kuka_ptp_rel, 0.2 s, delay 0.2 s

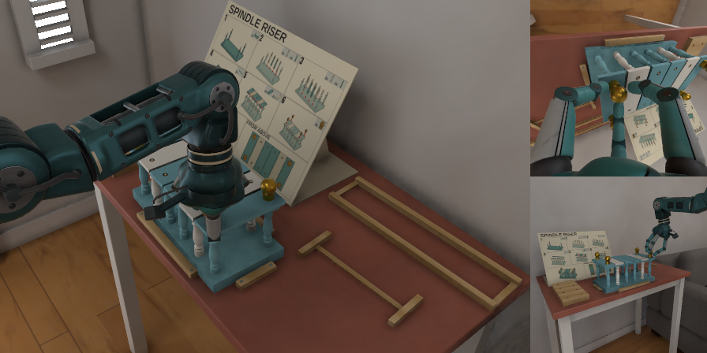R joints -75 27 69 -11 -104 -58, 167 466 166, -31 34 -89, -59 67 46, 34, tips 0 -26 152, 22 12 152, -22 13 153. Torso joints 823. Base. Camera 609 -45 763, -44 65 -62, 82 57 1

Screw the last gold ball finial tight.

PTP_REL {A1 -0.14, A2 4.64, A3 -8.39, A4 0.96, A5 8.73, A6 -23.14}
GRIP(34.2)
